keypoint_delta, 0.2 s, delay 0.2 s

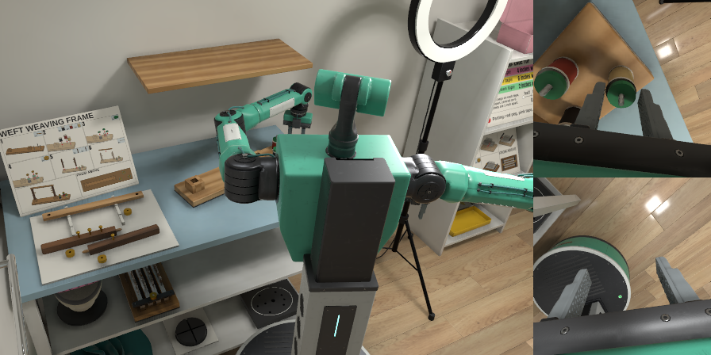R 581 1145 1413, 0 100 0, 100 0 -9, 76. L 176 1061 1766, 0 100 0, 98 -1 -20, 39. Base. Camera 1151, 3 58 81, 100 -5 0

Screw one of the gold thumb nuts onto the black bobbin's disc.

R500500500 L500495500504500499495500501 B500500500
